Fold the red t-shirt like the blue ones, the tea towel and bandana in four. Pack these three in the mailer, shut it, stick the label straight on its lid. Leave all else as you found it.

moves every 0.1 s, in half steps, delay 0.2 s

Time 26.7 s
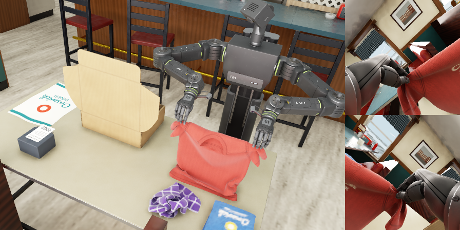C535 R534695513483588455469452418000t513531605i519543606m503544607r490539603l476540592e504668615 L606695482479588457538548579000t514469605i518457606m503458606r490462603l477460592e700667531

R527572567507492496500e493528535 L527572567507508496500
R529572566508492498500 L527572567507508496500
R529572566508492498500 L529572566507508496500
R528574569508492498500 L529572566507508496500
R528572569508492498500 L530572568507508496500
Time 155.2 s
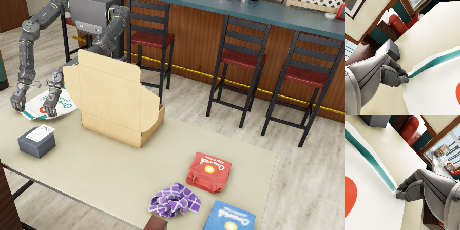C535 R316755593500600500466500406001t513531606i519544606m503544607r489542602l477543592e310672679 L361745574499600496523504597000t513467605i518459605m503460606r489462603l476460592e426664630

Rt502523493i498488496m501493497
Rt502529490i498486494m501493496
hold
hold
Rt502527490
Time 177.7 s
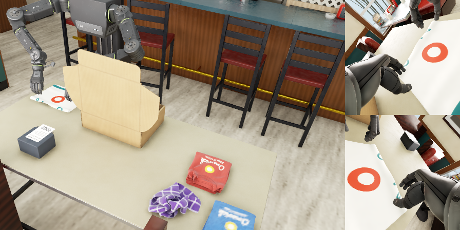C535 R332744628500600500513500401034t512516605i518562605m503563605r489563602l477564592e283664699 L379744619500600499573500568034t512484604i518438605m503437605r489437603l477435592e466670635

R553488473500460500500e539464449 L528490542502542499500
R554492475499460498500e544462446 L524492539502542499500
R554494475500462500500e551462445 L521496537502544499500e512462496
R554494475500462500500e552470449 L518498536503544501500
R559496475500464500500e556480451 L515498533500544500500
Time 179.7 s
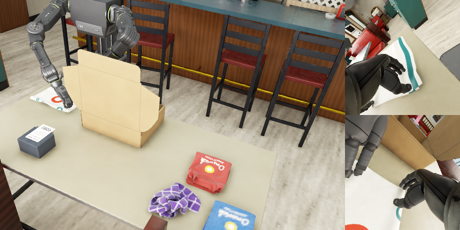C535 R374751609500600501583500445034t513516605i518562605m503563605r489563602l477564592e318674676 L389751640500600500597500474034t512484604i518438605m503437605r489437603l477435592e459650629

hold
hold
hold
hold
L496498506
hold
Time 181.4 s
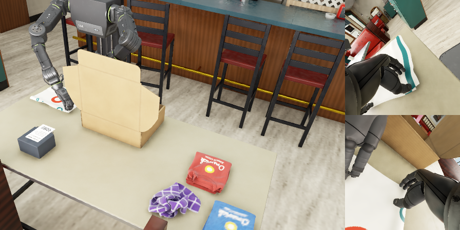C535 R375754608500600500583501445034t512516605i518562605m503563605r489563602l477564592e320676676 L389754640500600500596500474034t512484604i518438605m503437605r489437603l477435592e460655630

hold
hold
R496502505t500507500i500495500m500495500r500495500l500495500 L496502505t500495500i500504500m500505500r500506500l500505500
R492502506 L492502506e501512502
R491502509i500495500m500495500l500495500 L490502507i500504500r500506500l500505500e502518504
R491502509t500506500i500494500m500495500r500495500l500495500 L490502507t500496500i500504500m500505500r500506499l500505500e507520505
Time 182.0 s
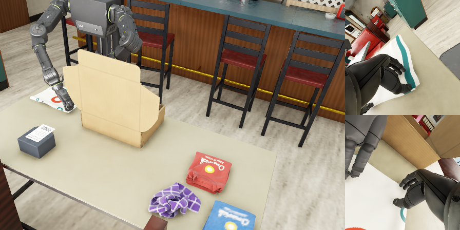C535 R375755608500600500583500445033t513517605i518562605m503562605r489562602l477564592e321677677 L389755640500600500597500474033t512484604i517438605m503438605r489437603l477436592e461657630

R493502508t500505500i500494500m500495500l500495500 L492502506t500496500i500504500m500504500r500506500l500505500e505518504
R492502506t500505500i500494500m500495500r500495500l500495500 L491502505m500504500r500506500l500505500e505518504
R490502507t500506500i500493500m500495500r500495500l500495500 L492502506t500495500i500504500m500504500r500505500l500505500e505518504
R490502507t500506499i500493499m500495500r500495500l500495500 L491502505t501495500i500504500m500504500r500506500l500505500e505518504
R491502509t500506499i500493499m500495500r500495500l500495500 L492502506t501495500m500504500r500506500l500505500e505516504
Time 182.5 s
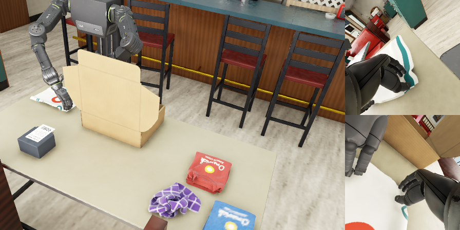C535 R373755609500600500583500445017t512525605i518554606m503554605r489555602l477555592e319677677 L387755641500600500596500474022t512479605i517445605m503445605r489447602l477445592e462660631

R493502508t500506499i500493499m500495500r500495500l500495500 L492504506t500494500i500504500m500504500r500506500l500505500e503520505
R493502508t500505500m500495500r500495500l500495500 L492504506t500494499i500504500m500504500r500507499l501505500e503518505
R492502506t500504500i500494500m500495500r500495500l500495500 L492504506t500493499m500504500r500507499l501505500e503518505
R492502506t500505500i500494499m500495500r500495500l500495500 L494504505t500498499i500504500m500504500r501507499l500505500
Rt500506500i500493499m500495500r500495500l500495500 L494504505i500504501m500504501l500505500
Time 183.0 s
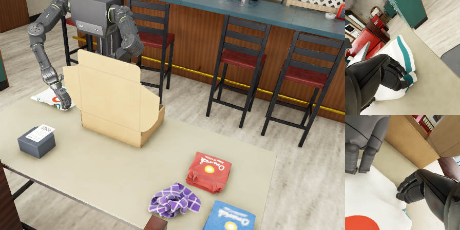C535 R372755610500600500583500445003t512532605i518547606m503547605r489547602l477548592e318677677 L385755641500600500597500474012t512476605i517451605m503451605r489455603l476452592e463663632

Rt500506500i500493498m500495500r500495500l500495500 Li500504500m500504500l500505500
R496502505t500507499i499497499r500495500 Li500505500m500505500
Rt501510496i499495498m500497498 Li501505499m500505500
Rt502519493i498490496m501494497l501499500 Lm500505500
Rt503524491i499488495m501493497 Lt501494499i500502499m500501499
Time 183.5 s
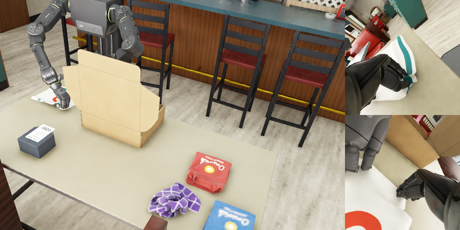C535 R371755611500600500583500445000t512535606i518542606m503541606r489540602l476541592e317676678 L384755641500600500597500474007t512476605i517457605m503457605r490460602l477459592e463664632

Lt501485497i499505498m500502499r500501500
Lt502478494i498508497m501504498
R499502503 Lt502478493i499508496
hold
Lt503480493i500510496m500505498
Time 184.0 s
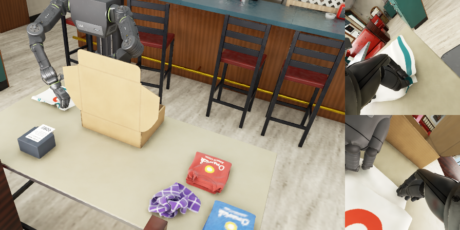C535 R371755611500600500583500445000t512538605i518542605m504539605r489538602l477540592e317676678 L384755641500600500597500474000t512473605i517461604m503460605r489460603l477460592e463664632

Lm500505497
Lm500506497
R501502502t502515494i499492497m500499499r500504501l499503500 Lt502480493
R503502501t501498499i500507501m499512502r499512501l497513502
R506502499t501484500i501517501m499518501r498523501l499522501
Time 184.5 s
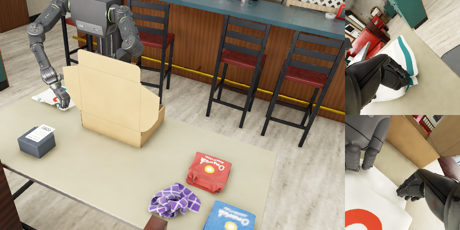C535 R371755611500600500583500445000t512538605i518542605m504539605r489538602l477540592e317677678 L384755641500600500597500474000t512472604i521462604m504460605r489460603l477460592e463664632

R505502497t501480500i500520500m500519501r500518500l501522499
R507502496t501476499i499521498m500516499l502515498
R507502496t500487499i498519497m501516499r502507499l502506499
R509502495t500492499i498514497m500514499r501504499
R510500497t500498500i499509498m500511499
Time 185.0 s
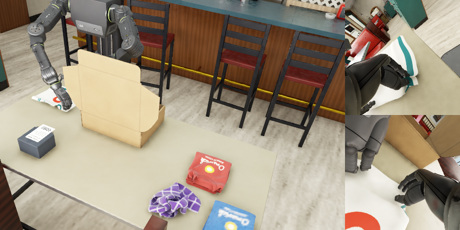C535 R372755610500600500583500445023t513521605i518557605m503556605r489559603l476563592e318677677 L384755641500600500597500474000t512472605i521462604m504460605r489460603l477460592e463664632

R508500498i500503501m500508500l500501500
R507498496t500509499i501496502m500499501r500499500l500498500
R505498497t501517498i501491502m500493501
Rt501522495i500488500m500491500
hold
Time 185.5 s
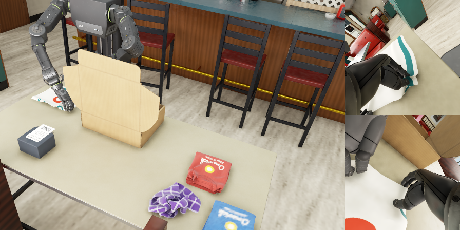C535 R374755609500600500583501445039t513517604i517568604m504569604r490562602l477564592e321678677 L384755641500600500597500474000t512472605i521462604m504460605r489461603l477460592e463664632

Rt500508498m500495500r500498500l500498500
Rt500499501i500499500r500496500l500497500 Lm500507497
Rt499494503i501501501m500499501
Rt499493503m500499500r500496500l500497500
Rl500497500
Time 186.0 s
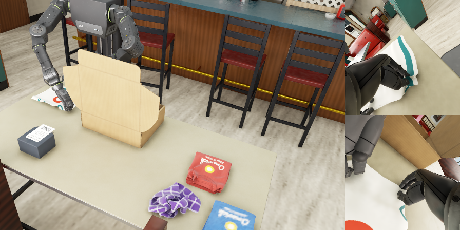C535 R375755609500600500583500445012t514535601i517558604m504560604r490559602l477561592e321678677 L384755641500600500597500474000t512472605i521462604m504460605r490461603l477460592e463664632

Rt500496501i500501500 Lt502479493
Rt500497501r500499500
Rt500497501m500500501
Rt500490502m500501501r500505500l500505500 Lm501507497
R499500503498500496500t500486501i500502501m500503501r500507500l500507500
R499500503495500496500t500485500 Lt503479492
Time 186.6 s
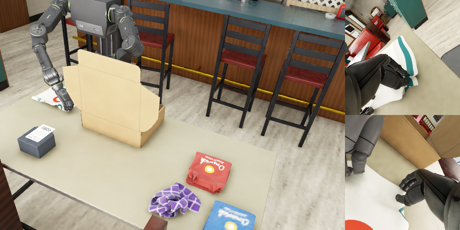C535 R375755609500600500583500445020t513527604i518560605m504559605r490556602l477558592e321678677 L384755641500600500597500474000t512472605i521462604m503460606r490461602l477460592e463664632

R497502504495500494500t500488500
R497502504495500494500t500492500i500501500
hold
R497504504498500496500
hold
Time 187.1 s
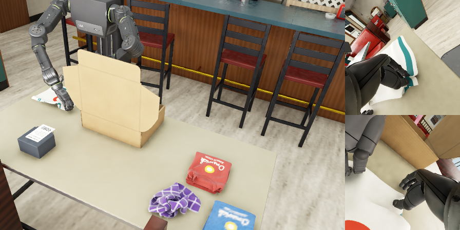C535 R375755608503600498583497445037t513513604i518562606m504562606r490563602l477564592e320678678 L384755641500600500597500474000t512472605i521462604m503460606r490461602l477460592e463664632

Rt500498501
Rt500499501
hold
Rt500504500i500494500m500494500r500495500l500497500
R495504507t500505500
R493506508t500506500i500494500r500495500
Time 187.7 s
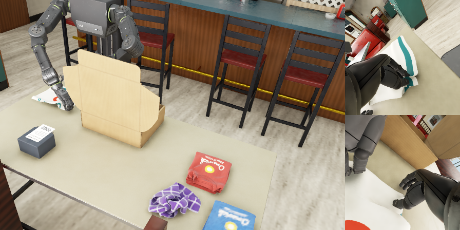C535 R374755608503600497583496445037t513513605i518563606m504562606r490563602l477564592e319679678 L384755641500600500597500474000t512472605i521462604m503460606r490461602l477460592e463664632

R491506509t500506500i500494500m500494500r500495500l500497500
R493506508t500505500i500494500m500494500r500495500l500496500
R493506508t500505500i500494500m500494500r500495500
R493506508t500505500i500494500m500494500r500495500l500495500
R493506508t500505500i500494500m500494500r500495500l500495500
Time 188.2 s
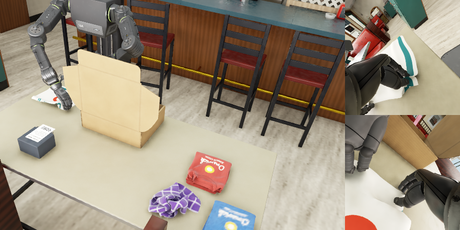C535 R373755609503600497583496445020t513520605i518553606m504552606r490554602l477559592e318679678 L384755641500600500597500474000t512472605i521462604m503460606r490461602l477460592e463664632

R493506508t500505500i500493500m500494500r500495500l500494499
R495506507t500505500i500493499m500494499r500495500l500494499
R495506507t500505500i500493499m500494499r500495500l500494500
R492506506t500505500i500493498m500493499r500495500l500495500
R492506506t500506500m500493499r500495500l500495500
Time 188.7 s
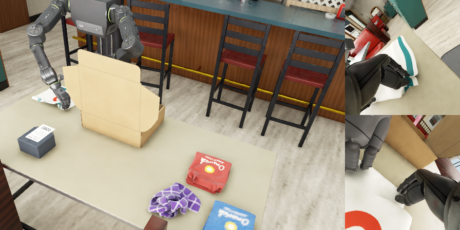C535 R372755610504600497583495445006t512526605i518543606m504545606r490546602l477550592e316678679 L384755641500600500597500474000t512472605i521462604m503460606r490461602l477460592e463664632

R492506506t500506500m500497499r500495500l500494500
Rt500507499m500498498r500494500
Rt500507498i499500500m500494497l501494500
Rt500513495i499497498m500491496
Rt501519493i499493497m501489496
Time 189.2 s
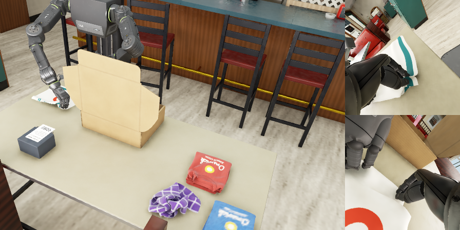C535 R371755611504600497583495445000t513530605i518539604m503546607r489539603l476543592e315678680 L384755641500600500597500474000t512472605i521462604m503460606r490461602l477460592e463664632

Rt501520492i499492496
Ri499493497
Rm501490495
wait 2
R497500504 L500500504
R499494503 L497494504499500498500
R499486503 L497484504498500496500
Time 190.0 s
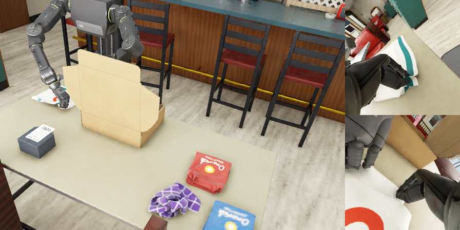C535 R371755611504600497583495445000t513532604i517539604m502544607r490538602l477540592e314679680 L384755641500600500597500474000t512472605i521462604m503460606r490461602l477460592e463664632

R501476502 L496476505497500495500
R501468502501500497500e492478493 L495470507497500495500i495508496
R504466503 L496468509497500495500
R504470503 L495472507
R501476502 L496478505498500496500
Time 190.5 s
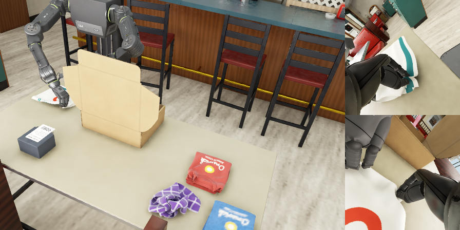C535 R371752611504600497583495445000t512534604i517540605m503540605r490537602l477540592e313675679 L384752642503600499596497474000t512471605i521462604m503460606r490461602l477460592e464662632

R501484502 L497486504
hold
R499496503
hold
hold
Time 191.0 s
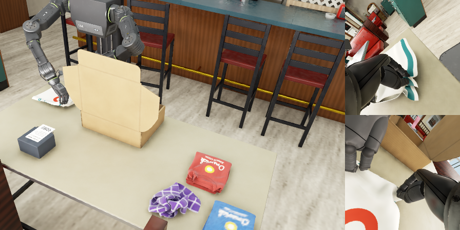C535 R371748610505600498583495445000t512534604i517540605m503540605r490537602l477540592e312673678 L383748642505600498596495474000t512471605i521462604m503460606r490462602l477460592e464661632

R503504501501500502500 L500504500
R506508499502500504500 L500510496501500502500
R510516497503500505500 L500518491503500505500
R513518495502500508500 L503522487504500507500
R513520495 L503522487504500507500
R513516498501500506500 L503518487501500506500
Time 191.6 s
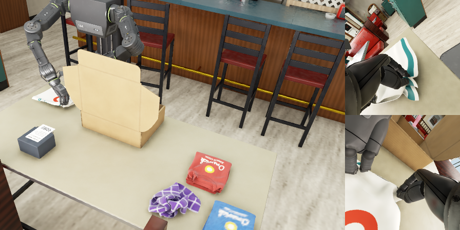C535 R372750610503600499583497445000t512534604i517540605m503540605r490537602l477540592e314673678 L383750641503600499596497474000t512471605i521462604m503460606r490462602l477460592e464661632

hold
R504504503
hold
hold
hold
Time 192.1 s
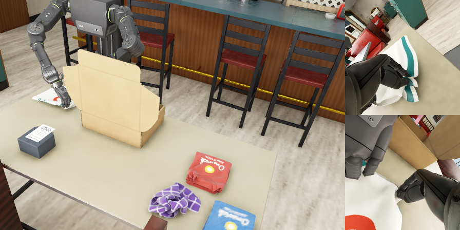C535 R374752609500600500583500445000t512534604i517540605m503540605r490537602l477540592e318675676 L384753639500600500596500474000t512471605i521462604m503460606r490462602l477460592e464663632

hold
Lt502488496i496502499m500499499r499493501l498494501
Lt501505500i497486503m500483501r498480502l497481502
Lt500519500i499473502m500474501r499472501l500474501
Lt501523500i499471500m500472500r500474500l501477500
Li499480499m500483499r502485498l502485499
Lt500508499i498489498m500492498r501493498l502491498
Li499496499
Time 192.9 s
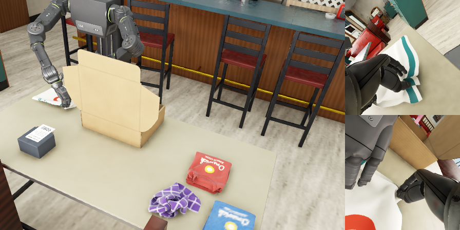C535 R374752609500600500583500445000t512534604i517540605m503540605r490537602l477540592e318675676 L384753639500600500596500474040t513487605i519436606m503434607r488433604l476434593e464663632

hold
Lr500499500
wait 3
L501494502
L501488502
L503480501
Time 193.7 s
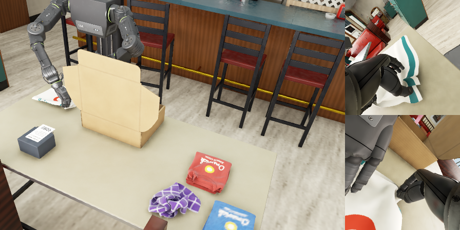C535 R374752609500600500583500445000t512534604i517540605m503540605r490537602l477540592e318675676 L384753639500600500596500474050t513492604i517429605m503430605r489429602l477427592e464663632

L504474498
L500474491500502500500
L496478484500506500500e495486496
L493486481e491494496
L492490484500506500500
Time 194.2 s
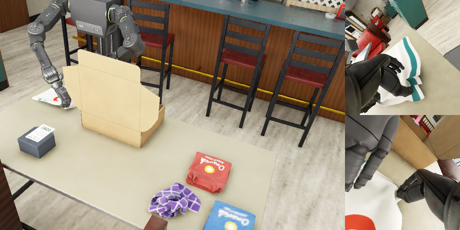C535 R374752609500600500583500445000t512534604i517540605m503540605r490537602l477540592e318675676 L384749637500600500596500473050t513492604i517429605m503430605r489429602l477427592e466661632

hold
hold
L498498501
hold
hold
